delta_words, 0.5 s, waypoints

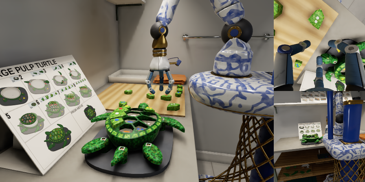R 103 238 787, 4 100 -7, -23 -6 -97, 52, tips 0 -34 146, 30 17 147, -29 17 146. Base. Camera 1149, 0 29 96, 100 1 0

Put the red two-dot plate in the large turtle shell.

R right 33 down 21 away 96 cw 46 tipright 5t500500500i500500500m499500500 B500500500
